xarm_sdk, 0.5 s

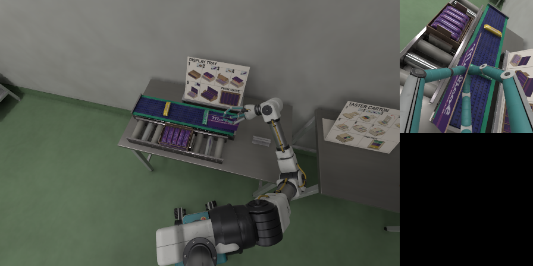R 590 -265 194, 30 71 -64, 92 -40 -1, 0, tips 0 -7 198, 4 2 199, -4 2 199. Base. Head -10 62. Camera 40 -23 1111, 46 -8 -88, -17 -99 -1
arm.set_servo_cartesian([590.0, -264.5, 194.0, -179.3, -50.2, 66.2])
arm.set_gripper_position(0)
arm.move_thumb(0.0, -7.4, 198.3)
arm.move_index(3.6, 2.3, 198.9)
arm.move_middle(-4.2, 2.3, 199.4)
base.move(0.0, 0.0, 0.0)
head.move(-9.9, 62.1)

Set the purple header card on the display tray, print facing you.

arm.set_servo_cartesian([627.6, -128.2, 199.0, -179.9, -50.8, 66.6])
arm.set_gripper_position(80)
arm.move_thumb(0.0, 7.0, 192.8)
arm.move_index(-16.1, -8.9, 189.0)
arm.move_middle(16.0, -9.4, 189.4)
base.move(0.0, -0.1, 0.0)
head.move(-9.8, 62.1)
